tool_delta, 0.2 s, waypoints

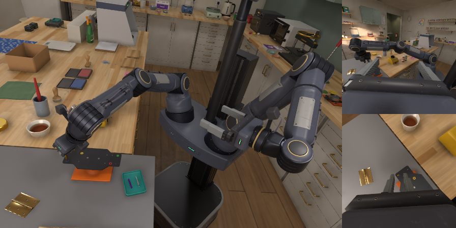R -274 579 520, -44 87 24, 49 0 87, 24. L 186 361 512, -74 7 67, 67 3 74, 110. Camera 702, 8 59 81, 99 -14 0

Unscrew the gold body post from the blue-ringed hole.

R498499514500500500494 L500500500500500500500
